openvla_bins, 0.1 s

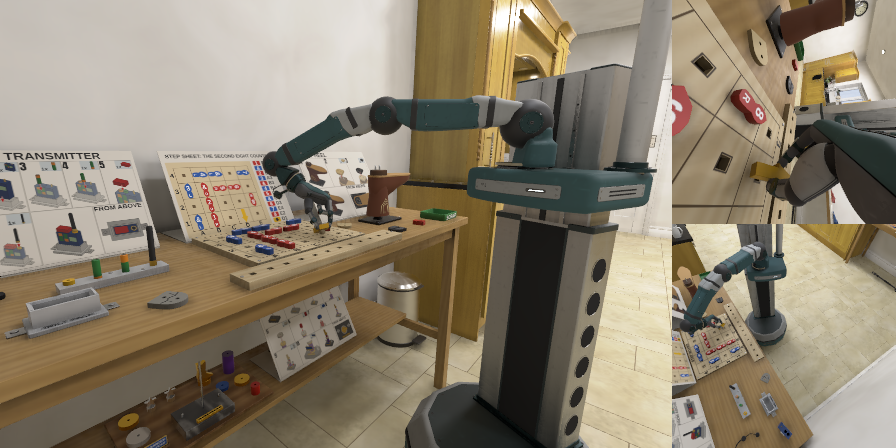R -38 2 1008, 21 91 -35, 94 -9 33, 9, tips 15 30 124, 16 63 125, 7 46 63. Base. Camera 250, 1 -98 -21

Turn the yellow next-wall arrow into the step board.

128 128 128 128 128 128 0 128 128 128 128 128 128 128 128 128 128 128 128
